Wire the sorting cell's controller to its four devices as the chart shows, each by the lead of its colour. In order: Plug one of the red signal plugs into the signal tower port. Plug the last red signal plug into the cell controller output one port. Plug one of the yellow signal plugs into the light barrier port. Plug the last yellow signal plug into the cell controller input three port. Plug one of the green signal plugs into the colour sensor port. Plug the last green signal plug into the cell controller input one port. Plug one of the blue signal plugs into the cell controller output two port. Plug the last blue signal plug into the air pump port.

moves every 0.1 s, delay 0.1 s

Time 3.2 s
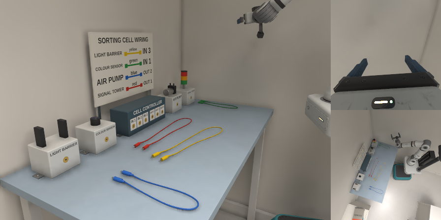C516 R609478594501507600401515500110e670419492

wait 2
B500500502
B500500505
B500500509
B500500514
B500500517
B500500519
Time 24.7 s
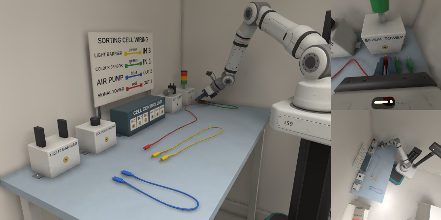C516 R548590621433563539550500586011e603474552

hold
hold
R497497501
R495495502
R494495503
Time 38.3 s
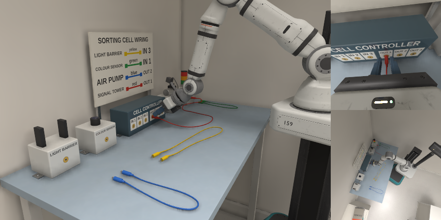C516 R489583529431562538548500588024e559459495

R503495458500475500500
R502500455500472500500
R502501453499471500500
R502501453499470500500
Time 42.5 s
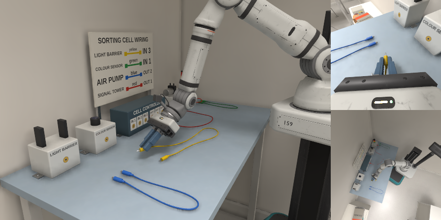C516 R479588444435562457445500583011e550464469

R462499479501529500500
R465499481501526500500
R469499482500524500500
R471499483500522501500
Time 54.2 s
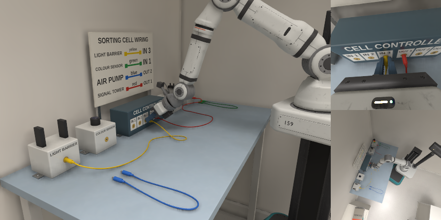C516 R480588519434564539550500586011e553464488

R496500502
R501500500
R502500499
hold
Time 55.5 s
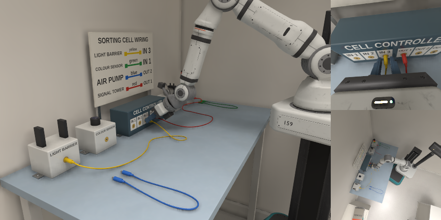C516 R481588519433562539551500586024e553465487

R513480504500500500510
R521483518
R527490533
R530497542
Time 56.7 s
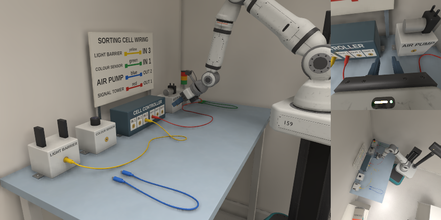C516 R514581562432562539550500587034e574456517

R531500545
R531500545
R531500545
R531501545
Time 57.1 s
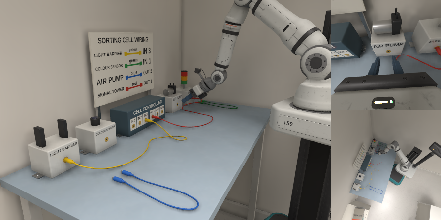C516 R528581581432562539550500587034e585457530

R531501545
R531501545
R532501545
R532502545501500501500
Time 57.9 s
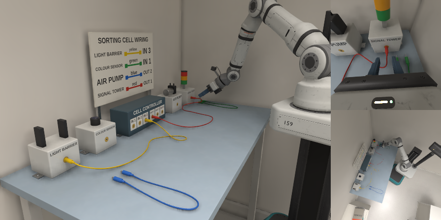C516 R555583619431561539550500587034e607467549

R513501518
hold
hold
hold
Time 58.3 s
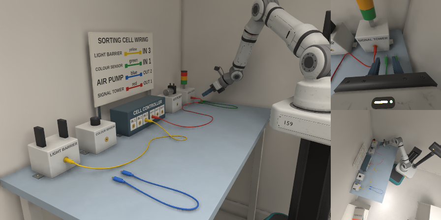C516 R560584626431561539550500587034e612470553

R500500500
R497505501
R493515502
R490521503500501500500
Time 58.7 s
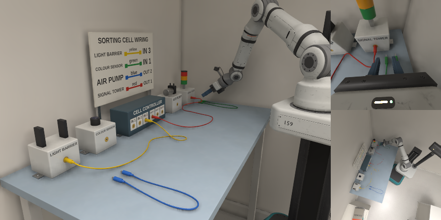C516 R559585626432561539550500587034e612471553

R490522503
R492519502
R495516502
R497511501
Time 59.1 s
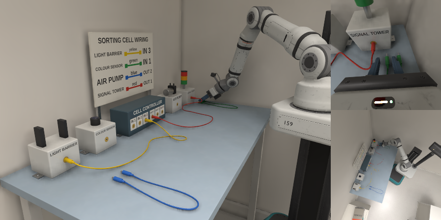C516 R555594627432561540550500586034e608479556

R498505501
hold
hold
R500500500500500500466
hold
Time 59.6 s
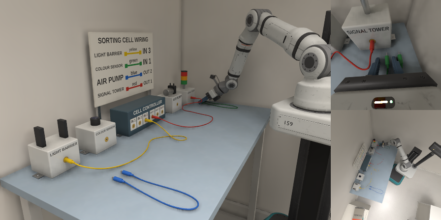C516 R554596627432561540551500586034e608481557

hold
hold
hold
hold
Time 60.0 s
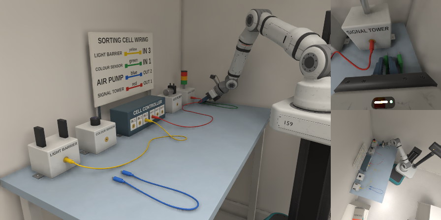C516 R554596627432561540551500586012e608481557

hold
hold
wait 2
R500489500
R499477497
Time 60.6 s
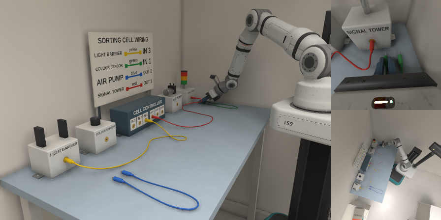C516 R554596627432561540551500586011e608481557

R493470487
R486472475
R478482463
R475492455
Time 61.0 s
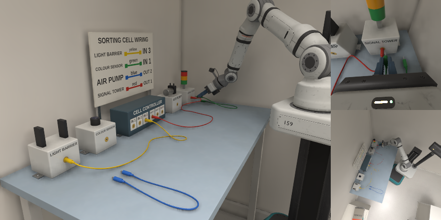C516 R551584620432561541551499586011e606471551

R473498451
R473499451
R473500452
R472499452
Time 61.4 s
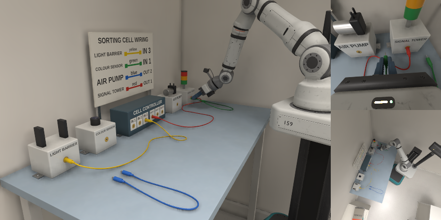C516 R539583600432561540551500586011e597463543

R472499452
R473499451
R473499451
R473499452
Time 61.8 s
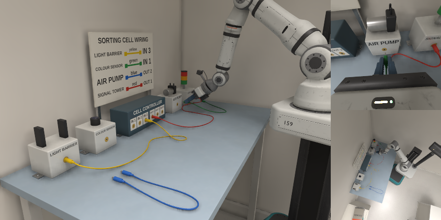C516 R527583579432561541551500586011e586460533

R473499452
R473499452
R473499452
R473499452500499500500
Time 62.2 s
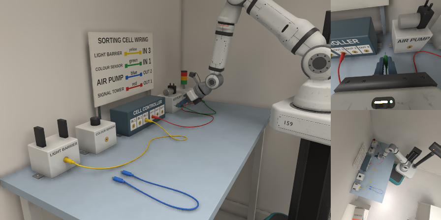C516 R515583558432561540551500586011e575457520

R473499452
R473499452
R473499452
R473499452
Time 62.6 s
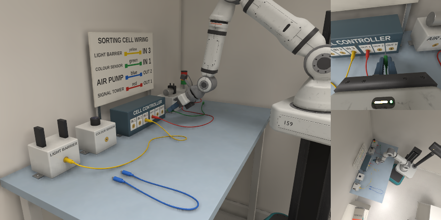C516 R504582538432561540550500586011e565457505

R472499452
R473499452
R473499452
R473499452
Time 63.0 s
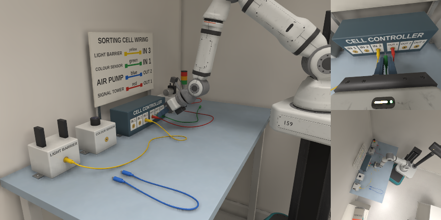C516 R492582517432561540550500586011e559457489

R473499452
R473498452
R473498452
R473499452
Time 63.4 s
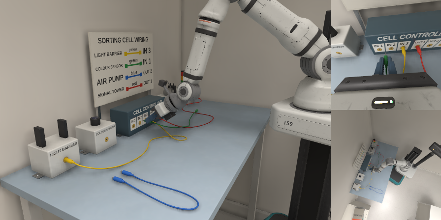C516 R480581497432561540550500586011e555459473

R472499452
R472499451
R473499451
R473500453
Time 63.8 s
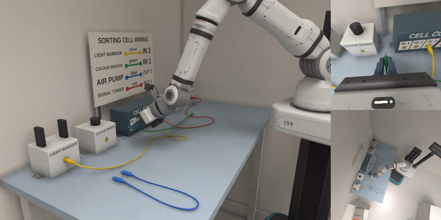C516 R468581476432561540550500586011e552463459

R474507462
R475514473
R480519487
R487518497
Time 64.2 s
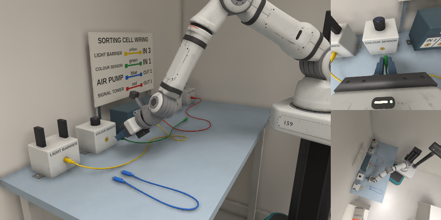C516 R457585461432561540550500586011e549471449

R494511502
hold
hold
hold
R497497502
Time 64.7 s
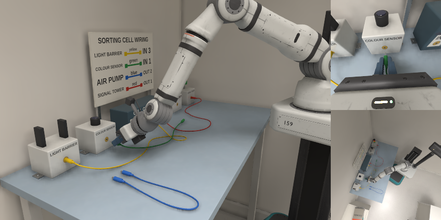C516 R455589461432561540550500586011e546476448

R494495503
R493495504
R494498503
R494499503
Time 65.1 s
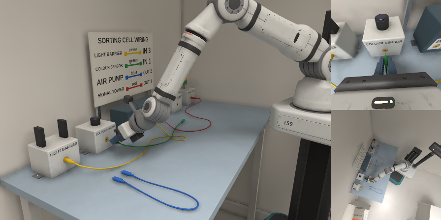C516 R453588463432561540550500586011e546476449

R493500504
R492500505
R491500506
R489500507
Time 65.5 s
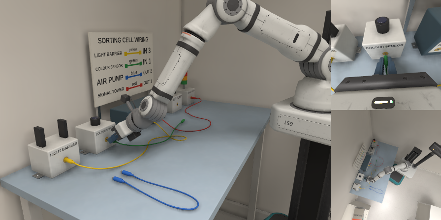C516 R450587464432561540550500586011e545477450

R488500508
hold
R492500506
hold
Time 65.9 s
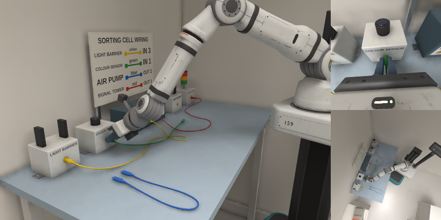C516 R448588465432562539550500587011e544478451

hold
R497500503
R502500500
R503500500
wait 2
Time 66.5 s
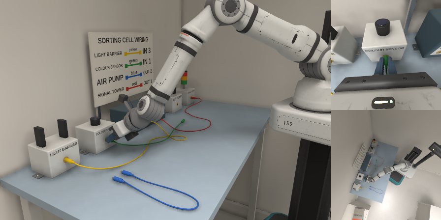C516 R449588465431561540550500587011e545478451

R503500499500500500513
hold
hold
R501499500
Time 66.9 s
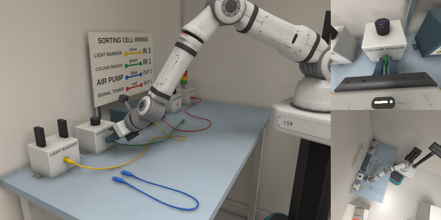C516 R449588465431561540550500587019e545478451

R500500501
hold
R502494499
R506485497
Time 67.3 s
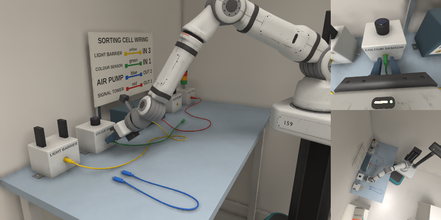C516 R449588465431561540550500587024e545478451

R514480504500505500510
R524483518500512500500
R532490531500519499500
R536497539499523499500
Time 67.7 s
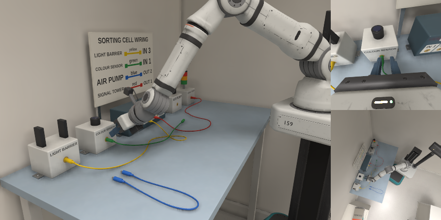C516 R455581467435561545557500582027e548471451

R538500543499525499500
R539501544500526499500
R539501543500527500500
R539501543500527500500
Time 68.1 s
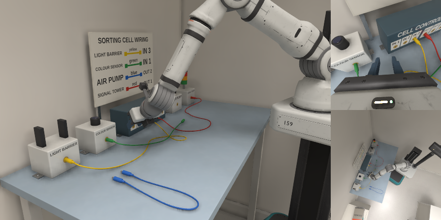C516 R471580485454562564581500558034e550467454

R539501543500526499500
R539501543500526499500
R539501543499526500500
R539501543499526500500
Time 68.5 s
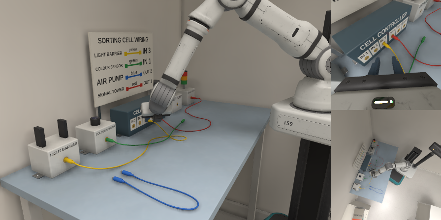C516 R487581503481563576597500524034e549466461

R539502543500525499500
R539503542500523499500
R539504541500520500500
R539504540500518500500
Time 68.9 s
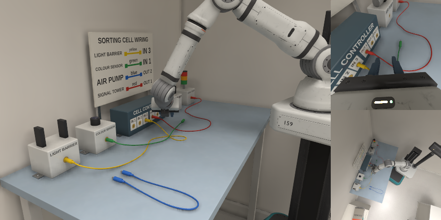C516 R504582521509564577599500488034e549466472

R534504534500515500500
R525504526500510500500
R515503516500505500500
R507501506500502500500
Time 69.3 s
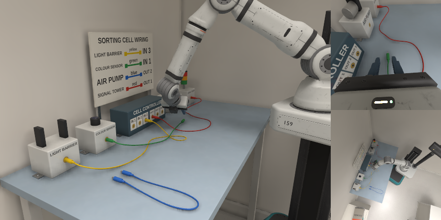C516 R518583535525564573594501467034e551466483

hold
hold
hold
R501510505
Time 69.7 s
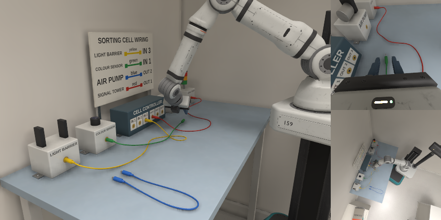C516 R520584537527564572594501465034e551466484

R503519509500499500500
R504523511
R504520509500499500500
R503517507
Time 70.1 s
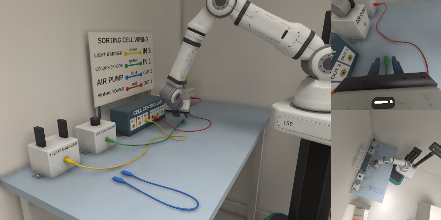C516 R521590540526564572594500466034e549471487

R502514505
R501508502
hold
R500500500
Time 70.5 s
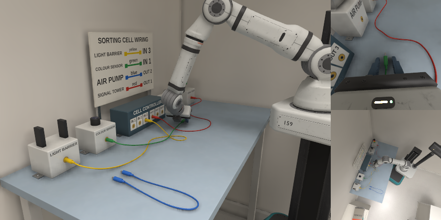C516 R522596542526564573594500466034e547475489

R500500500500500500466
hold
hold
hold
hold
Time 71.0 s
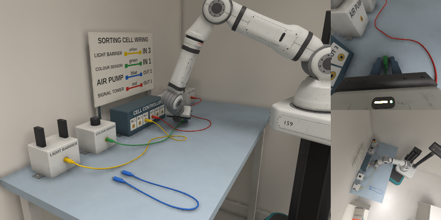C516 R522596542526564573594500466022e547475489

hold
hold
hold
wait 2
R500489500
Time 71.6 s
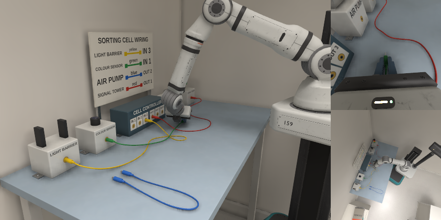C516 R522596542526564573594500466011e547475489

R499478499500498500500
R493470491500492500500
R484470482500485500500
R475480473500478500500
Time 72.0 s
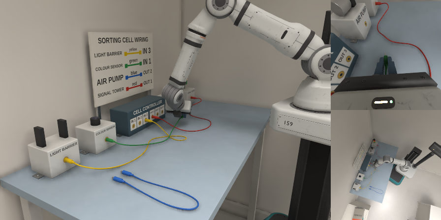C516 R521589541522564574596500471011e550469487

R471492468500473500500
R469498466500470500500
R468498465500470500500
R468497465500470500500
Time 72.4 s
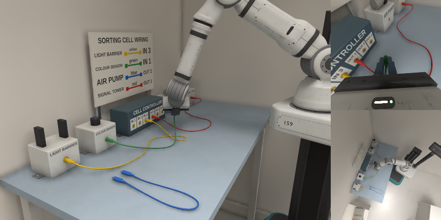C516 R509583528493564577600500509011e553462477

R468497465500470500500
R468498464500470500500
R468498464499470500500
R468498464499470500500
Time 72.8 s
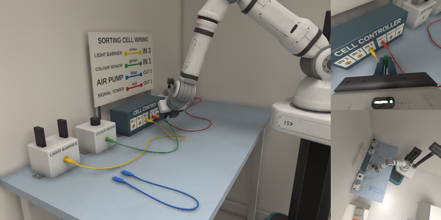C516 R495582512461563567586499550011e554459471

R469499466499471501500
R470506473500475501500
R472514481500480500500
R478519492500488500500
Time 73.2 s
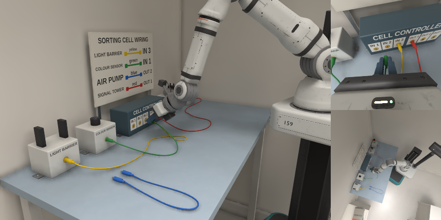C516 R482582498438563546559500581011e554459470

R485518500
R493511503499499500500
hold
hold
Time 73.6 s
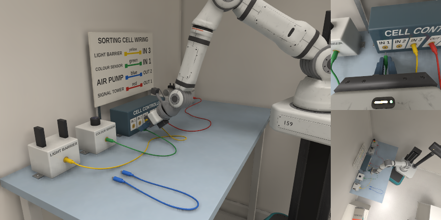C516 R475589496433564539550500587011e549466471

hold
R497498502
R494495504
R493495504
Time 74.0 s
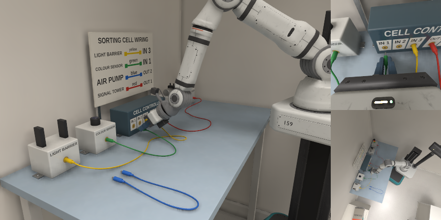C516 R475589497433564538550500587011e550466472

R493497504
R494499504
R493500504
R492500505
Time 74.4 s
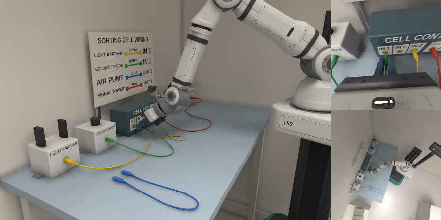C516 R472588498433564538550500587011e550466473

R490500506
R489500507
R488500508
R489501507
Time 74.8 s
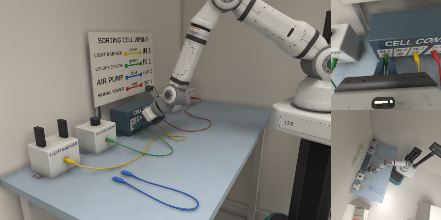C516 R470588500434565538550500587011e549467474

hold
R491500506501500502500
hold
hold
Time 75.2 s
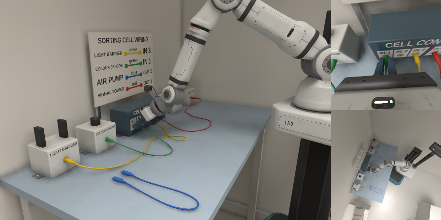C516 R469588500434565538549500587011e549467474

R497500503
R501500500
R502500499
hold
